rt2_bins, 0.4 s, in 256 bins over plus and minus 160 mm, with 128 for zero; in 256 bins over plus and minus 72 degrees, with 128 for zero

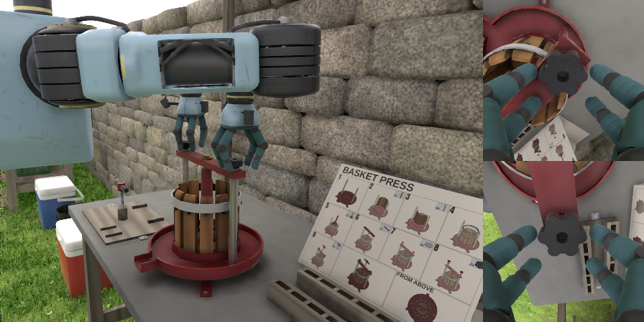R 423 -112 306, 0 0 -100, 99 -15 0, 47, tips 18 -32 131, 19 32 131, -19 31 131, -19 -31 131. L 438 148 306, 0 0 -100, 77 64 0, 47, tips 19 32 131, 19 -32 131, -19 -31 131, -19 31 131. Base. Camera -33 -768 493, 56 80 -22, 82 -57 3

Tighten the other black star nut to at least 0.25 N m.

0 132 129 128 128 128 160 203 128 138 128 128 118 128 128 118 128 128 138 128 130 132 128 128 128 160 202 128 118 129 128 138 128 128 137 128 128 119 128 128 128 128
